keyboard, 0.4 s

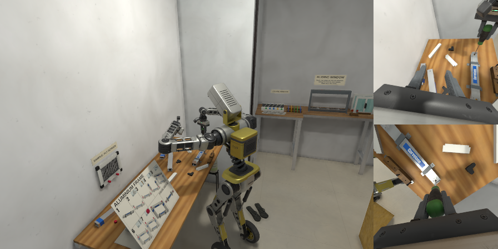R 100 872 1864, 0 100 0, -65 0 76, 28. L -132 771 1689, -4 62 79, 88 39 -27, 48. Base. Camera 1061, -2 39 92, 100 6 0

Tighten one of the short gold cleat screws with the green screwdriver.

R> e46 x28
